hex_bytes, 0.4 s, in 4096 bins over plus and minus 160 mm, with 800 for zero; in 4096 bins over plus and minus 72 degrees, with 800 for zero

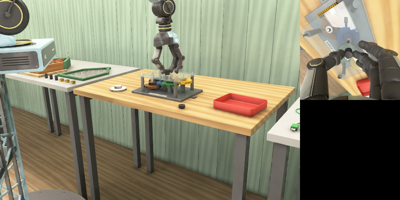R 76 266 1315, 6 100 2, 93 -6 36, 18, tips 0 -26 175, 30 30 178, 0 16 178, -30 30 178. Base. Camera 387, -1 30 95, 100 3 0

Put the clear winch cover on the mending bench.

80680078479A8067FFFA6800800800800800800800800800800800800800800800
